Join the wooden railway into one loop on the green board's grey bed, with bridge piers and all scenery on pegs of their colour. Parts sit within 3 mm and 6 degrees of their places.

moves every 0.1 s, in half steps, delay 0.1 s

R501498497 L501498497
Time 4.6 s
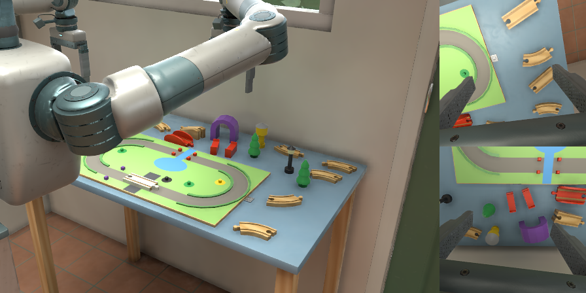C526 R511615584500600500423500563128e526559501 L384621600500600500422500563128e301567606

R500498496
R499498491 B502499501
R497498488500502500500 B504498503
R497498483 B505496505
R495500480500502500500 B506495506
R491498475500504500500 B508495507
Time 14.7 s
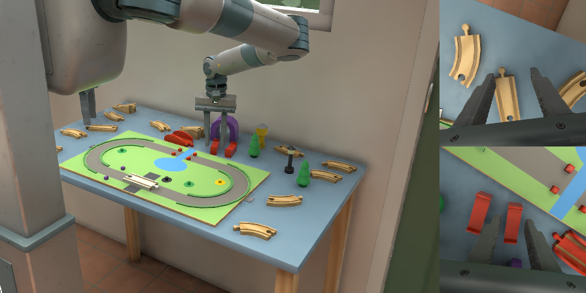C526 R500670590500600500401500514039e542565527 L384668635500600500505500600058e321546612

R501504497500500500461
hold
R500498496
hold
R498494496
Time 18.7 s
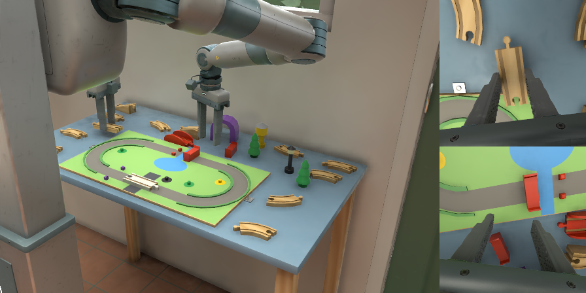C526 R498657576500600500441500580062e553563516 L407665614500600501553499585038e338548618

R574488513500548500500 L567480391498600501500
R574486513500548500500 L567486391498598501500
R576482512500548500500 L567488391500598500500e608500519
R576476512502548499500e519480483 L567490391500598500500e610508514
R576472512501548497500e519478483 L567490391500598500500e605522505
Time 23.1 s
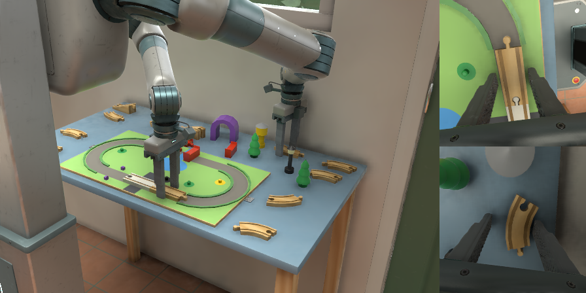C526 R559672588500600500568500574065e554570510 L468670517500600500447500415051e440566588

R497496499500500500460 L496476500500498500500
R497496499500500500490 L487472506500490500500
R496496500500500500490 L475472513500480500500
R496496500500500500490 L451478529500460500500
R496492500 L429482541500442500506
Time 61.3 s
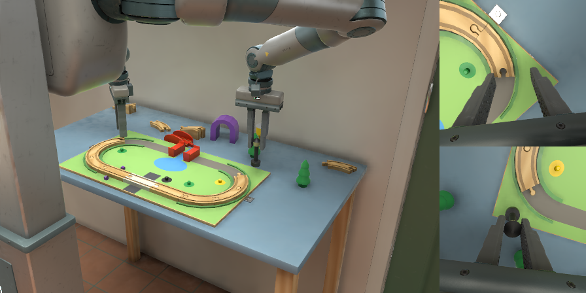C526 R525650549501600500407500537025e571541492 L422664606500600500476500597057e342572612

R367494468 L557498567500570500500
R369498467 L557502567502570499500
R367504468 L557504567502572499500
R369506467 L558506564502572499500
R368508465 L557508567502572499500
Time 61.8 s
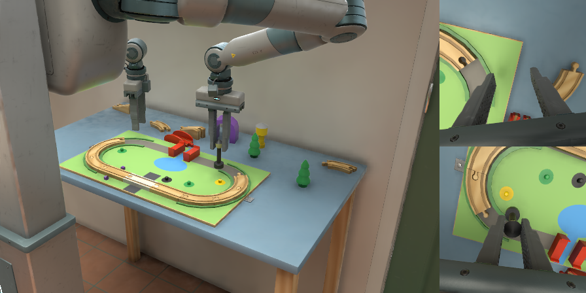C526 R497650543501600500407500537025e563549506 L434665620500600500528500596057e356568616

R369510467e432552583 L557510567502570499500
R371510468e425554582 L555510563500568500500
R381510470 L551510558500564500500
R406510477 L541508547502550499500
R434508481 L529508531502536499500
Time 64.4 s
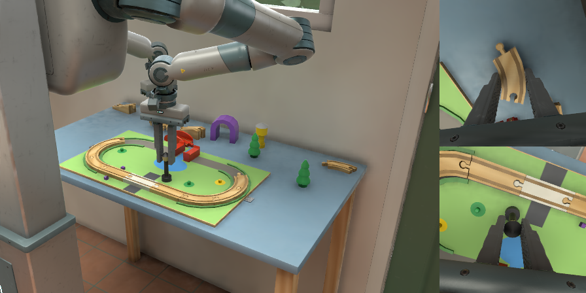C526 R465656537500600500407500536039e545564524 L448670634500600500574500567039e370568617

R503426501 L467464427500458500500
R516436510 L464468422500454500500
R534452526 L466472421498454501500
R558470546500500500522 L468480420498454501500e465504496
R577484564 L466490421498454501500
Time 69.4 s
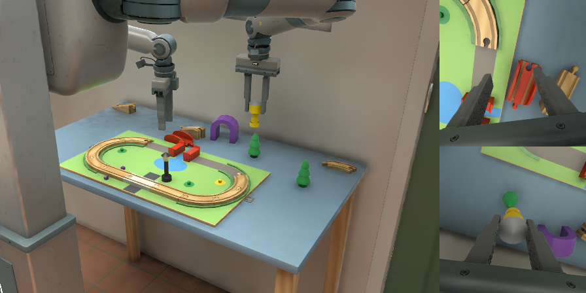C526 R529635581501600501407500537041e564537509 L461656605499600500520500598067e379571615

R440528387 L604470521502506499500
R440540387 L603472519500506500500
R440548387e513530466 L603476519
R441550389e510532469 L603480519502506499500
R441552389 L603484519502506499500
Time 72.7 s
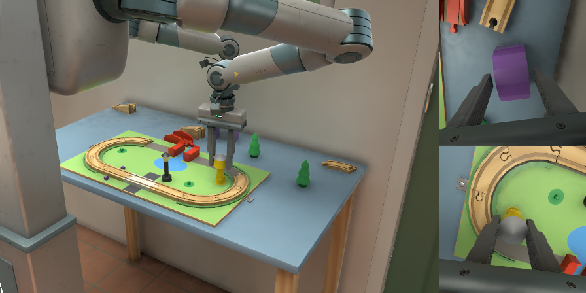C526 R504659535500600500407500537041e568555493 L508659614500600500529500596062e427569598

R497504499500500500515 L496498500500500500460
L496496500502500499490
R497494499 L495494498500502500490
R497474499 L488474492500506500490
R497452499e505466506 L478452481500512500500
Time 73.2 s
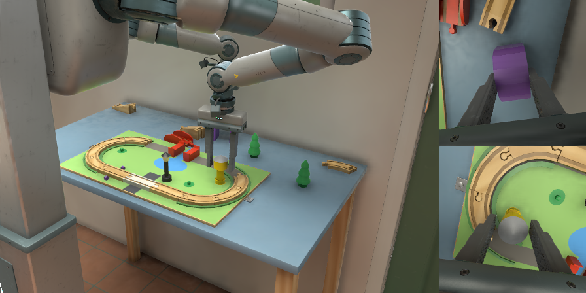C526 R504659535500600500407500537056e568555492 L507659614500600500530500595049e426569599

R497436499 L457430464500524500500
R497432499 L438424447500536500500
R508442503499506498500 L422432434498546501500
R525456506499514498500 L415444429498552501500
R554472517499528498500 L411462426498554501500e430482539
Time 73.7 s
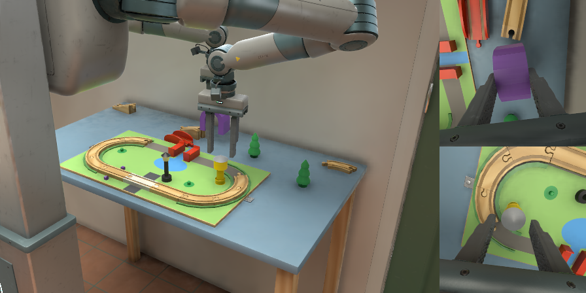C526 R506647535500600500408500539056e571547492 L496645604500600501553499585049e411564609

R581486525500542500500 L411478424498556501500
R602496531500552500500 L411490424498556501500
R612504533500558500500 L411498424498556501500
R615506536500560500500 L411504424499554503500
R617508535500562500500 L411508424499554503500
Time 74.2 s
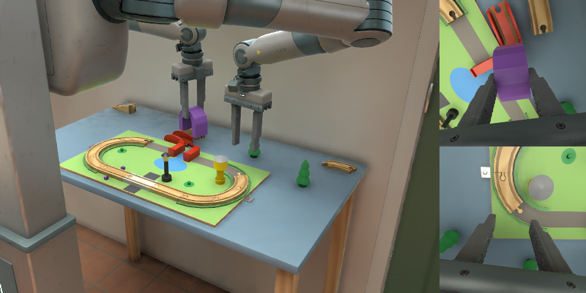C526 R526646541500600499428500570056e574544481 L478643589501600501582499557049e397563615

R618508537502562499500e506496475 L411510424498554501500
R619508534501562497500 L411512424498556501500
R618508537501560497500 L411512424498556501500
R617510535499560498500 L413512423498554501500e468500506
R617516535500560500500 L412512423498554501500e471502504
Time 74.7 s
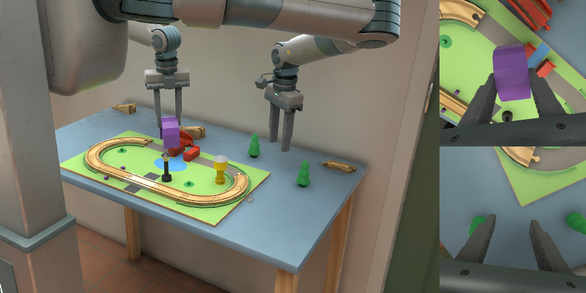C526 R552648549500600499466501594056e575543477 L459646573501600501598499520049e388564617

R618520537502562499500 L412514423499554503500
R618530537501562497500 L411514426499554503500
R617540535501562497500 L411514426500554500500
R617550535501560497500 L411514426500554500500
R618554537501560497500 L412514426498554501500
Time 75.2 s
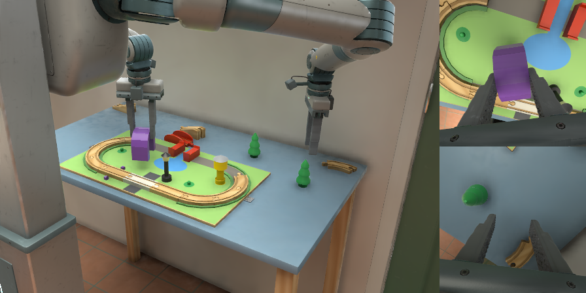C526 R577655557499600499511501599056e573549481 L441649557501600501598499481049e383567617

R614556534501558497500 L414514427498552501500
R604552532501554497500 L421514433498548501500
R581546525501544497500 L437512447500538500500
R556536516501530497500 L454510462500526500500
R530524508501516497500 L472506477500514500500
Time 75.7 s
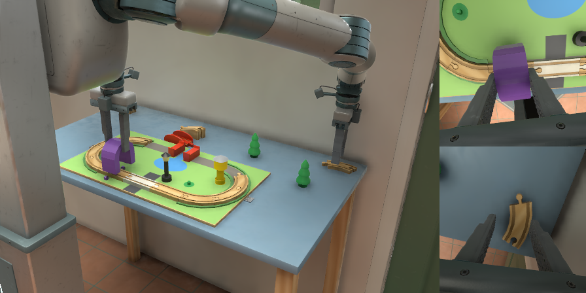C526 R598666563499600499545501589056e566559494 L427652545501600500587500451049e382572615

hold
R500502500501502497500 L494500496499502503500
R497498499
L500498500500500500500
hold
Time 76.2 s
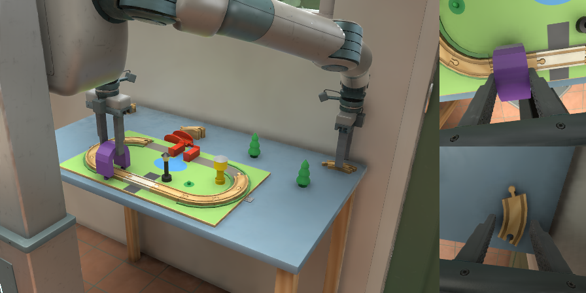C526 R600668564500600500548500588056e565561496 L425653543500600500586500448049e382572614

hold
hold
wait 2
R499496498
hold
hold
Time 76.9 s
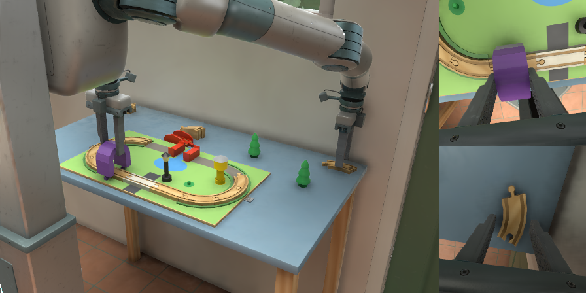C526 R600668564500600500548500588056e565561496 L425653543500600500586500448049e382572614

hold
R496508500 L497502497
R494520501 L497508497
R493522499 L497514497
R496516500 L499516498500502500500
R497508499 L499516498
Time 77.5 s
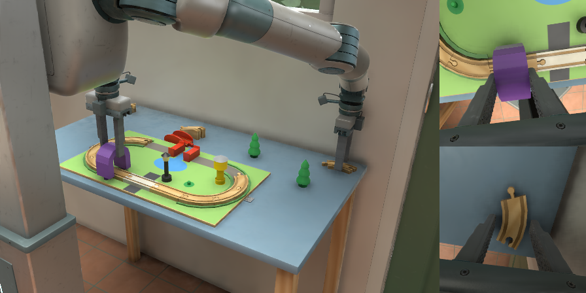C526 R599671564500600500548500588056e564563497 L425655543500600500585500448049e382573614

R497504497500500500460 L499516498
R497500497499500498460
R497496497499500498460 L497506499500500500513
L497500499
R497496497 L497494499
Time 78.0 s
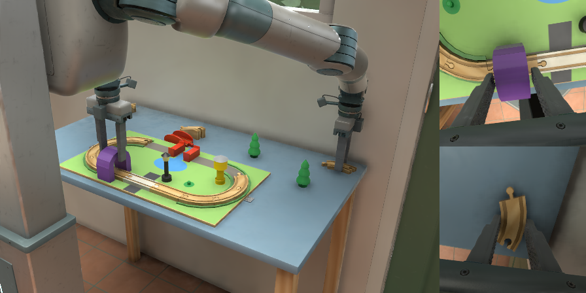C526 R599672564500600500548500588039e563564498 L425657543500600500585500448062e381575613

R488486497500502500500 L497472499
R476476496500504500500 L498450501
R452468491500506500500 L501440502502498499500
R431468488501510502500 L503442507502496499500
R414470484501512502500e525464467 L515456524500488500500
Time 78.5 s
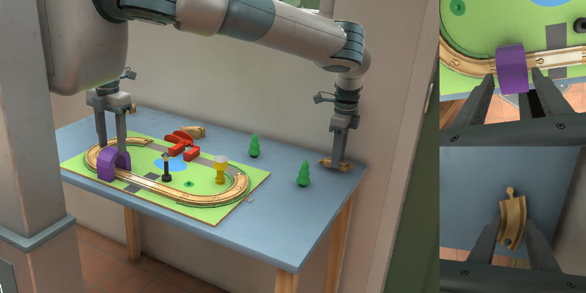C526 R593668563501600500551500586039e567559493 L426649544500600500586500448062e383570615

R405474484501514502500 L530472546500478500496
R400474484500514500500 L546488572500466500500
R399478485498514501500 L558500590500458500500
R400480482498514501500 L567510599500454500500
R400484484499514503500 L569516603500452500500
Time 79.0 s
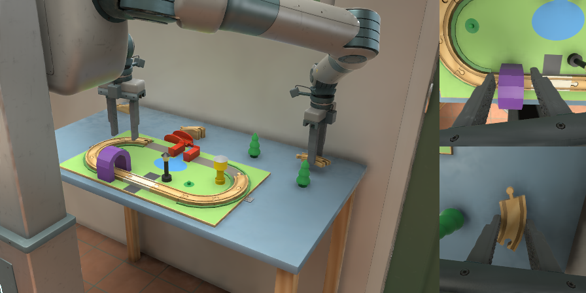C526 R573664560501600500560500580039e571553486 L436646558500600500595500470058e379562618

R401486481499514503500 L569520605500452500500
R402488483501514502500 L571520604502452499500
R402492483500514500500 L571522604501452497500
R400494484500514500500 L570524602501452497500
R400498484498514501500 L569526605501452497500
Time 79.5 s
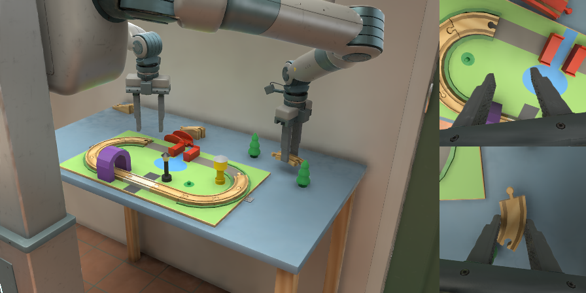C526 R553662556501600500568500574039e572552485 L451651580499600499600501505058e379562619

R400500484498514501500 L569528605502452499500
R402502483500514500500e490512522 L571528604502452499500
R401504481501514502500 L570526602502452499500
R401506481501514502500 L570526602502452499500e551510488
R400508482499514503500 L570524602502452499500
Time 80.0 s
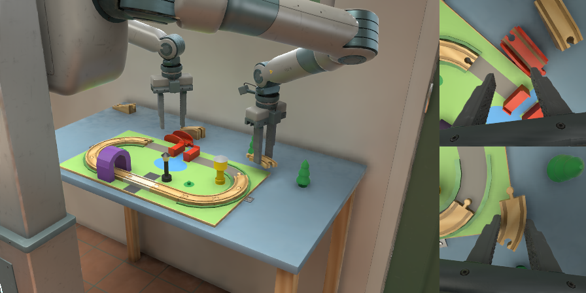C526 R532663553500600500575500566039e570555488 L466657602499600499592501539058e387564617

R405510484498514501500 L567522599504452498500
R412510485500512500500 L564520592504456498500
R428510487500510500500 L548518573502466499500
R449508490 L534514551502476499500
R471504494 L519508527
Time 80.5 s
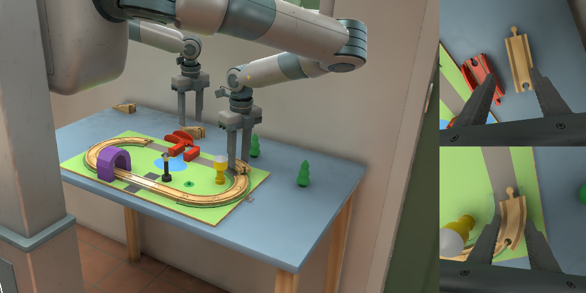C526 R516666550500600500580500560039e566561493 L479662621499600499577501564058e398567613

hold
hold
hold
L497498499
R498498501500502500500
hold
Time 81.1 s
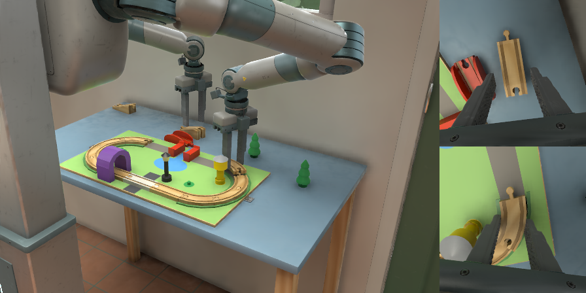C526 R514666550500600500581500559039e566562494 L480662622499600500575500566058e400567612

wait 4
R499498498
R499500498
hold
hold
hold
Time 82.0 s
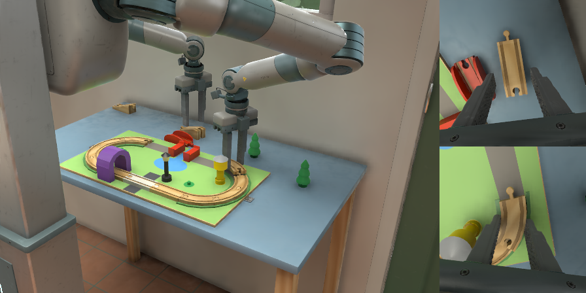C526 R514666550500600500581501559039e566562493 L480662622499600500575500566058e400567612

R497500499500498500500 L497514499500496500500
R498504501502496499500 L498532501
R498510501 L499546498499496498500
R500514500 L499546498501496497500
R499518498 L499536498
R499518498 L497524499
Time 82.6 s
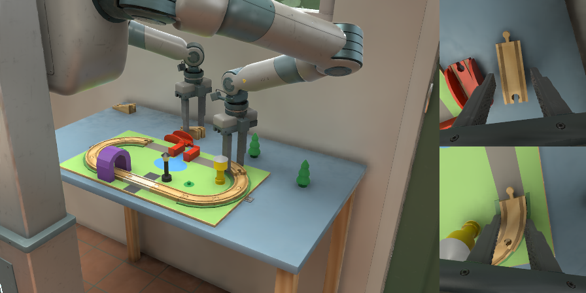C526 R514668550500600500580500560039e565563493 L480670622500600500573500568058e401572610

L498512501
R497504499500500500512 L497506499500500500460
L499500498500500500460
R497496499 L499498498500500500460
R497484499 L497498499500500500490
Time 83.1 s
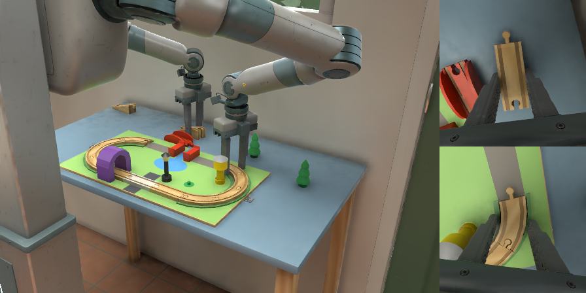C526 R514670550500600500580500560051e565564494 L480672622500600500573500568038e401573609

R500470500e505478506 L497494499500500500490
R503454507 L497478497500500500490e503484507
R510444517 L492456493
R522436538 L481438478500496500500
R529432555500498500500 L468430458500490500500
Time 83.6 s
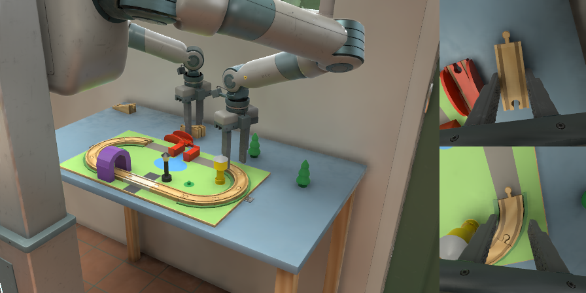C526 R516663552500600500580500560051e567558495 L480668622500600500573500568038e399569612

R537432571 L451436435500484500500
R541438580 L436448417500480500500
R544452583499498498500 L427468406498476501500
R544466583499496498500 L424486400498476501500
R545480580 L425508402498476501500e449522499
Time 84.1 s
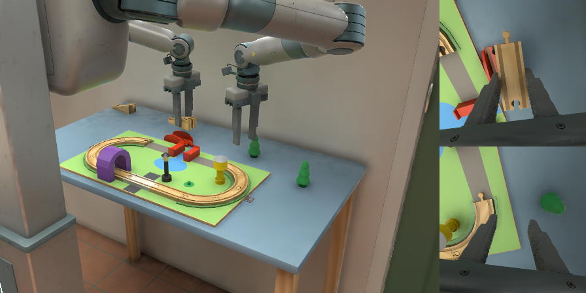C526 R524651568500600500579500561051e565551501 L469657607501600501564499577038e385567616

R541490576 L430526409498478501500e457528493
R533500558502498499500 L444542424498482501500
R523504540 L460548446498488501500
R512504521 L477536469498492501500
hold
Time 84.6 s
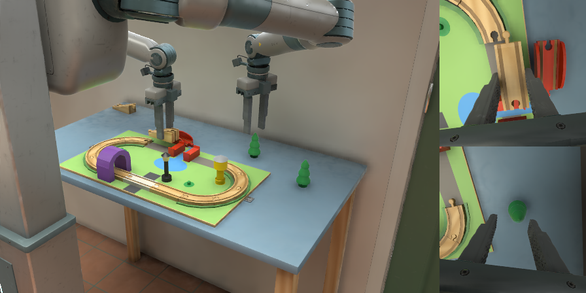C526 R532650581500600500578500563051e562551508 L457664591500600500553500585038e378574614

L496504495
R499498498500500500500
hold
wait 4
L502498499
hold
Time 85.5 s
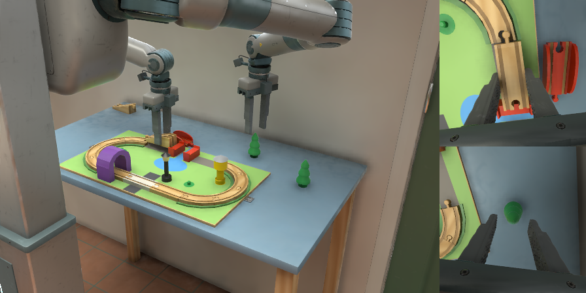C526 R532650582500600500578500563051e562551508 L456666590500600500551500586038e378574614

hold
L499498498
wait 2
R499514498 L495498494
R499532498 L491498489
R499554498 L491500489
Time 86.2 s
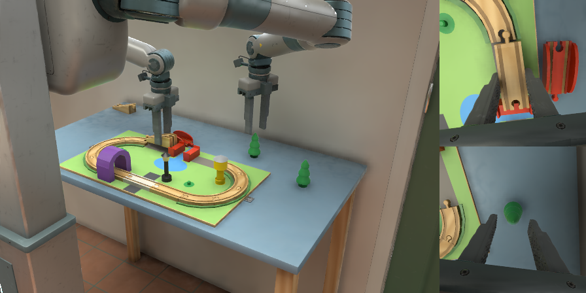C526 R532652582500600500578500563051e561552508 L456666589500600500552500586038e378574614

R500562500 L492504493
R499564498 L496510495
R500554500e483530512 L498516496
R499540498e488518508 L499518498
R499522498 L497518499
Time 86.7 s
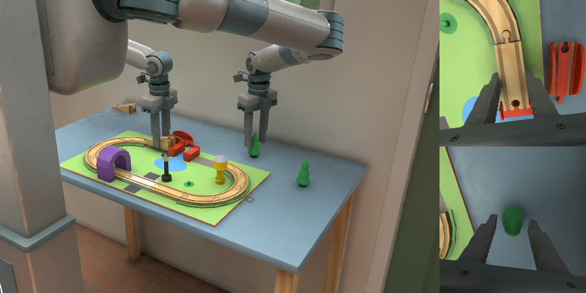C526 R532665582500600500578500563051e558559510 L455668589500600500552500586038e377576613

R499510498
R499504498502500499460 L497506499500500500513
R499500498500500500460 L499500498
R499498498500500500460 L499494498
R499498498500500500490 L499472498
